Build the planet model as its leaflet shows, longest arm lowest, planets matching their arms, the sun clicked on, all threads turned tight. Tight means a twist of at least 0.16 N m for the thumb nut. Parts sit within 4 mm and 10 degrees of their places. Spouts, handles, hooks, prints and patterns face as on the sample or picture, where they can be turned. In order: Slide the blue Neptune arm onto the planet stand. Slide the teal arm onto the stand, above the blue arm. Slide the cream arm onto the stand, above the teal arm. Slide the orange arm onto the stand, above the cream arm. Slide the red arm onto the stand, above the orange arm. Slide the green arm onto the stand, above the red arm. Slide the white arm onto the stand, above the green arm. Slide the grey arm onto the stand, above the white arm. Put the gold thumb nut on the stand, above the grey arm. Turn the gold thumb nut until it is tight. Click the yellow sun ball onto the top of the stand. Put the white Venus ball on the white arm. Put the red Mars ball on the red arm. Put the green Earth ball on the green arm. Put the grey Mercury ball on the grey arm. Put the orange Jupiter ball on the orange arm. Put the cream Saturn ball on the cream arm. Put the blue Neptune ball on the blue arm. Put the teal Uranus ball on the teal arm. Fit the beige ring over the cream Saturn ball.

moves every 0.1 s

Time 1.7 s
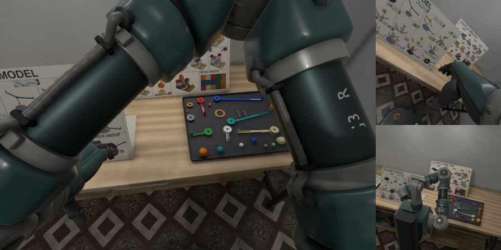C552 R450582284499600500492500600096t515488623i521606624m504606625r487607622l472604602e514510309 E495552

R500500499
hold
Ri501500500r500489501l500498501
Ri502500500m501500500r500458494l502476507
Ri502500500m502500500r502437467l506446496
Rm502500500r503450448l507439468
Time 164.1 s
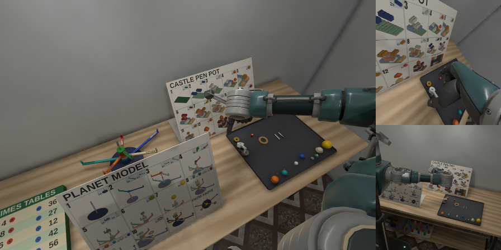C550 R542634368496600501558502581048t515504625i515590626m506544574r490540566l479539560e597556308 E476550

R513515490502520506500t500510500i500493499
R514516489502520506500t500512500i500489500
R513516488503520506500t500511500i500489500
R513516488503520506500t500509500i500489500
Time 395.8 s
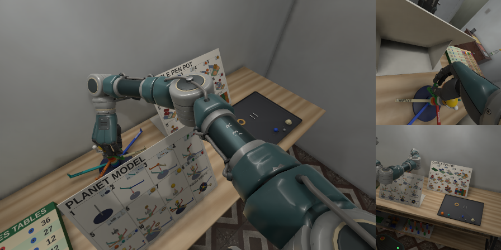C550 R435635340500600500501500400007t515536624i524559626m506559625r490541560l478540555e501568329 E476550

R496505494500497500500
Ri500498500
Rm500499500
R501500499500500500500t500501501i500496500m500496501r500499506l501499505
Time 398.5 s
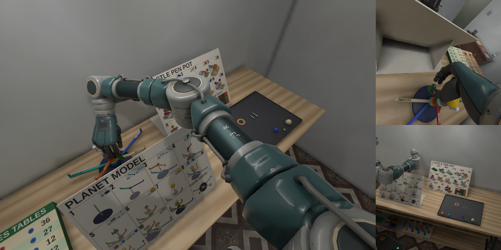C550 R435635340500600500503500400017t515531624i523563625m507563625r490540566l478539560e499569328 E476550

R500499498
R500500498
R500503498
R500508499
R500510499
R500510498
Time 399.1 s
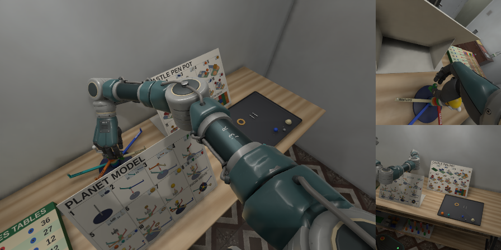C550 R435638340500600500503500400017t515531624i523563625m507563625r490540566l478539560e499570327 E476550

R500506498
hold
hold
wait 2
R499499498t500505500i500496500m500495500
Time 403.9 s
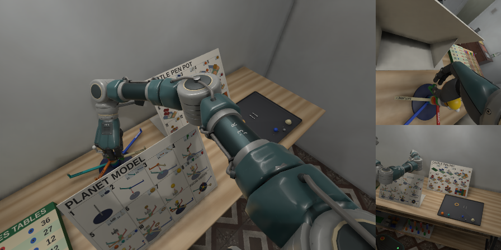C550 R435637340494600504503504400012t516534623i524561625m506561624r490542557l478541552e505569330 E476550

R498490499496500495500t499498501r500499504l500499504
R498492499497500495500t500498501r500499506l500499503
R499495499498500497500i500501500m500501500r500499505l501498503
Rt500499500r500499505l501499503
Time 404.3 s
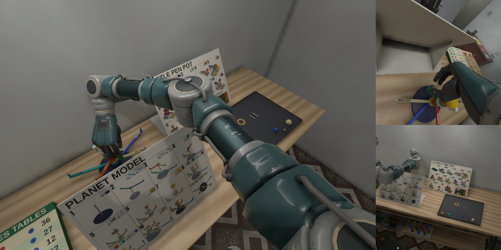C550 R435635340499600500503500400016t515531625i524562625m506562625r490540564l479538557e500568329 E476550

Rr500500502
Rr500500501l500500501
Rl500500501
Rl500500501
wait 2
R501492499500501499500
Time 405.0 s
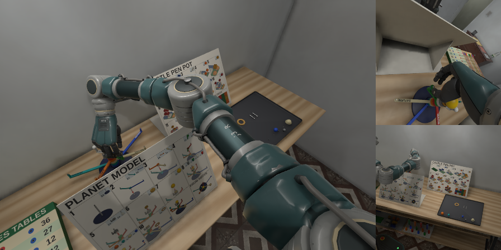C550 R435635340500600500503500400016t515531624i524562625m506562625r490540566l478539559e500568328 E476550

R504484501500503499500
R510481507500509500500
R516484511500515500500
R520489515500519500500e532493512
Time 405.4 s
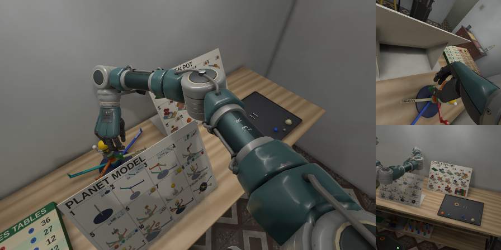C550 R439628343500600500489500401016t515531624i524562625m506562625r490540566l478539559e507566332 E476550

R522493516500520500500e533495511
R523497516501520500500e536497509
R523498515500520500500e535498507
R522498515500520500500
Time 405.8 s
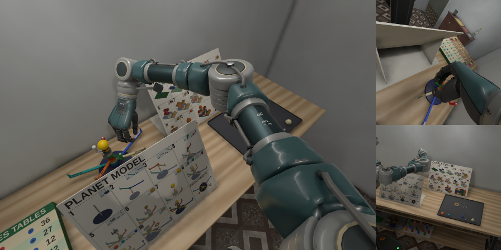C550 R448627350500600500462500407016t515531624i524562625m506562625r490540566l478539559e522563335 E476550

R523499515500521500500
R523500514501521500500
R524501514500521500500
R524501513500520500500
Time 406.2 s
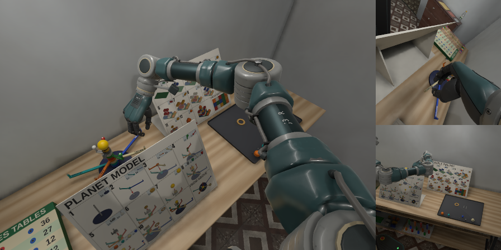C550 R457627357500600500437500422016t515531624i524562625m506562625r490540566l478539559e536563336 E476550

R524502513500520500500
R524501513501520500500e532496497
R524502513500520500500
R525501512500520500500
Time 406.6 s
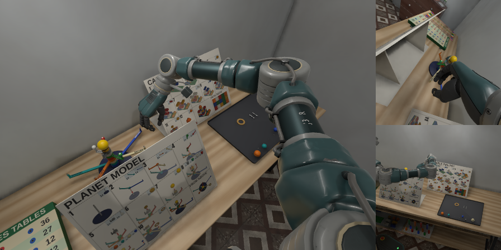C550 R467627363500600500418500443016t515531624i524562625m506562625r490540566l478539559e549562335 E476550

R525503511500521500500
R526502512501521500500
R526503511500520499500
R526503511500520499500e526495491
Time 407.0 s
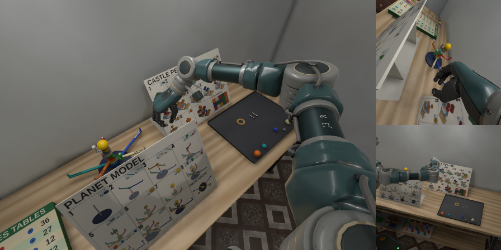C550 R478628368500600500405500468016t515531624i524562625m506562625r490540566l478539559e562561332 E476550

R526503511500520500500
R526502511501521500500
R527503510501521500500
R527503509500520500500
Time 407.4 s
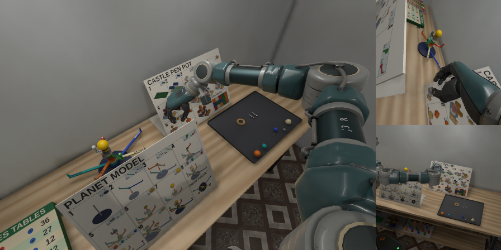C550 R488630373500600500400500496016t515531624i524562625m506562625r490540566l478539559e572560327 E476550

R527503509500520500500
R527503509500520499500e519494489
R528503509501521499500e518493489
R528503509501521500500e517494489
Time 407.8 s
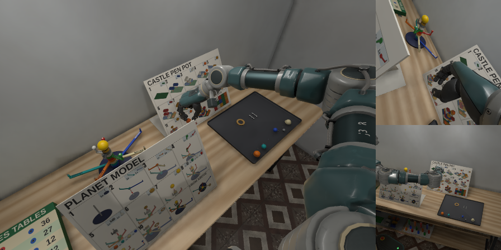C550 R500632377500600500403500524016t515531624i524562625m506562625r490540566l478539559e580558322 E476550

R528504508500521500500
R529504507500520500500
R529504507500520500500
R529504507501520499500
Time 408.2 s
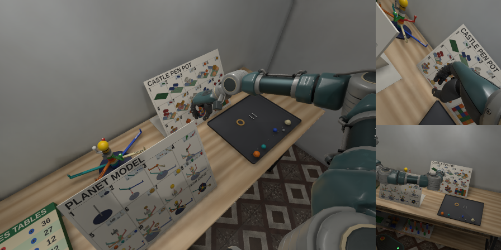C550 R511635381499600500414500550016t515531624i524562625m506562625r490540566l478539559e587557317 E476550

R529503507501521499500
R529504506500521499500
R530504506500521500500
R530504506500520500500
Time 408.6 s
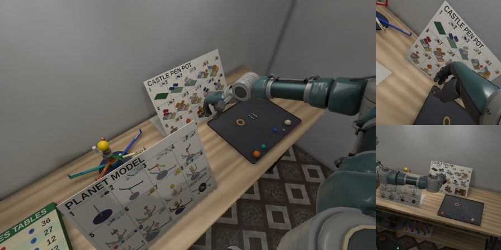C550 R523636384500600500431500573016t515531624i524562625m506562625r490540566l478539559e593556312 E476550

R530504505500520500500
R530504504500520500500
R531505504501521499500
R532505505501521499500
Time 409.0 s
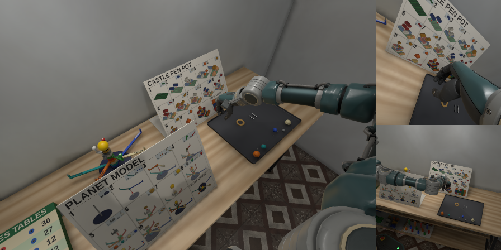C550 R536639387500600500454500589016t515531624i524562625m506562625r490540566l478539559e597557308 E476550

R531505505500521500500
R532504504500521500500
R532505503500521499500
R533505503500521499500
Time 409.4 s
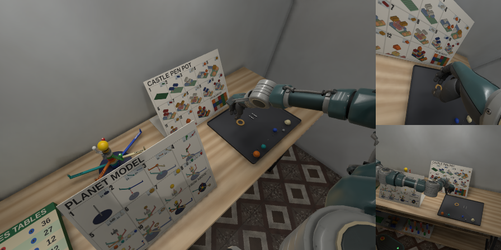C550 R549641389500600500481500598016t515531624i524562625m506562625r490540566l478539559e600557304 E476550

R533505503500520500500
R533505502501520500500
R533505502501520499500
R534505502500521499500
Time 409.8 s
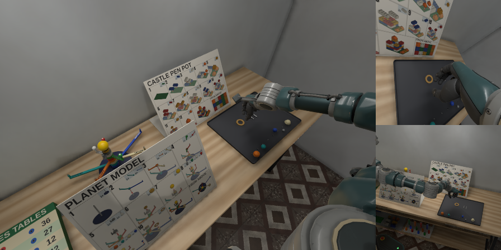C550 R562643390500600500509500600016t515531624i524562625m506562625r490540566l478539559e601558302 E476550

R534505502500521499500
R534506501500521500500
R534506500500520500500
R535506500500520499500
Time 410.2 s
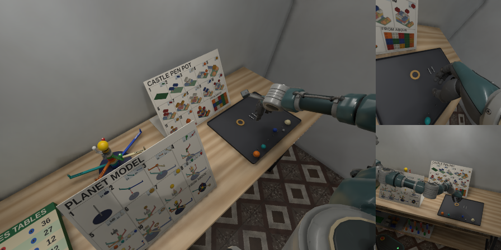C550 R576646391499600500537500593016t515531624i524562625m506562625r490540566l478539559e602558301 E476550

R535507500500520499500
R535507500500520499500e497500506
R535507499500521500500
R536506500501521499500
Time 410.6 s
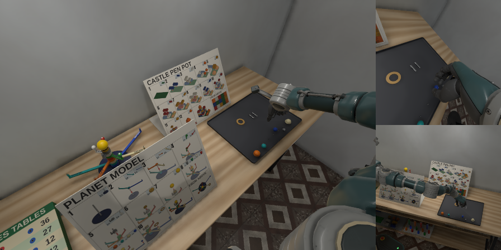C550 R591648392499600500562501579016t515531624i524562625m506562625r490540566l478539559e601557303 E476550

R536507498500521499500
R537509498500520499500
R536510498500520500500
R535512498501519499500
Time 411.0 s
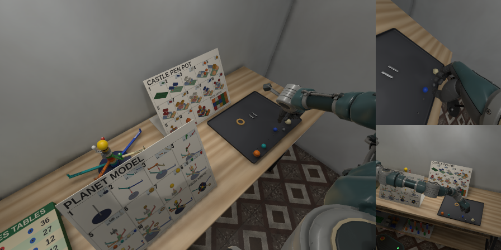C550 R606652392499600500581501558016t515531624i524562625m506562625r490540566l478539559e599559305 E476550

R531513498500517499500
R522514498500512499500
R512513498500507500500
R505508497
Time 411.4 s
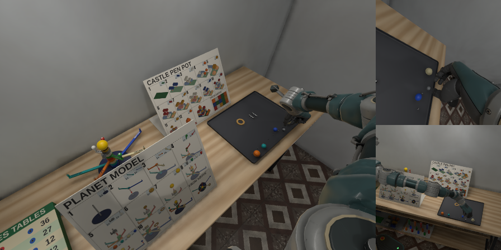C550 R614658391499600500589501545016t515531624i524562625m506562625r490540566l478539559e595563309 E476550

R501503498
hold
hold
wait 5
R498498498
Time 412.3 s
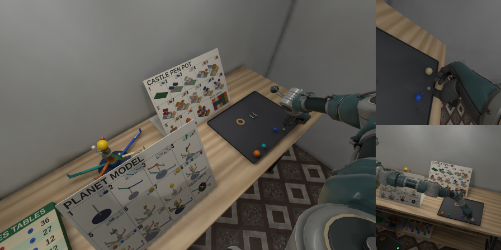C550 R614659391500600500589500546016t515531624i524562625m506562625r490540566l478539559e595563309 E476550

hold
hold
hold
R497506499
R496514499500499500500e490508510
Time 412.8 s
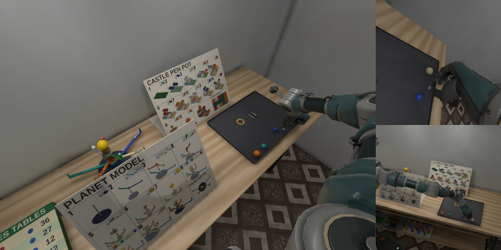C550 R613660392499600500589501546016t515531624i524562625m506562625r490540566l478539559e594564310 E476550

R495520499e487510511
R497520499e487512510
R499517498e489512508
R500512498
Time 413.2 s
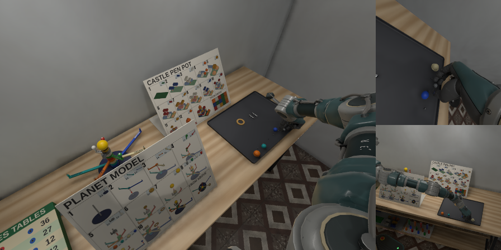C550 R612668391500600500589501546016t515531624i524562625m506562625r490540566l478539559e590567313 E476550

R499506498
hold
hold
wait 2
Rt500504500i500497500m500495500
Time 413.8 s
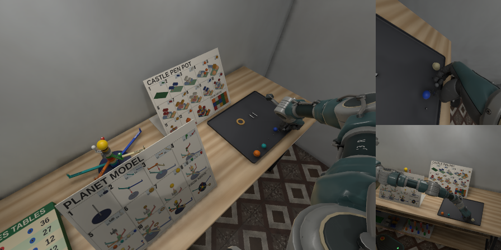C550 R612669391500600500589501546016t515531624i524562625m506562625r490540566l478539559e589568313 E476550

R500499499
Rt500504500i500496500m500495500
Rt500504500i500496500m500495500
Rt500504500i500496500m500495500
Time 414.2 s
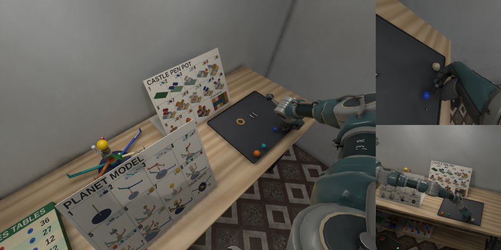C550 R612669392500600500589501546007t516535625i524557625m506557626r490540566l478539559e589568314 E476550

Rt499499500i500496500m500500499
Ri500496500m500501499
Ri500495500
Rt500505499i499500500m500498500
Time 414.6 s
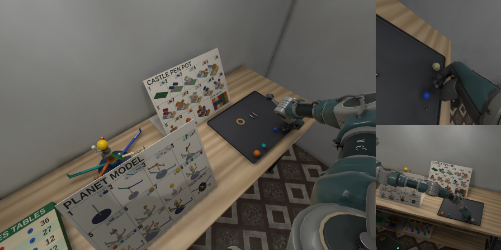C550 R612669392499600500589501546007t515534625i524553626m506557625r490540566l478539559e589568314 E476550

Rt501508498m500497499r500500498l501501498
Rt501506499i499500499r500500497
Ri499498499m500496499l501501498
Rt500504499m500497499r500500497l500501498
